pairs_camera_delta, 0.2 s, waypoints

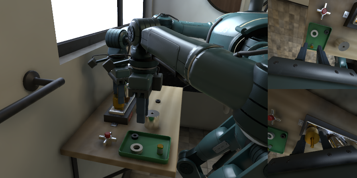R -54 31 720, 0 92 39, -37 -37 86, 42. L 23 67 522, -1 92 38, 25 -37 90, 30. Base. Camera 392, 1 -92 -38

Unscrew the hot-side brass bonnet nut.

R: position x=-2 y=+1 z=+1 rotation rx=-0.6 ry=+0.4 rz=+0.2 grip=+10 | L: position x=-1 y=+0 z=+0 | base forward=+0 left=+0 turn_left=+0.0
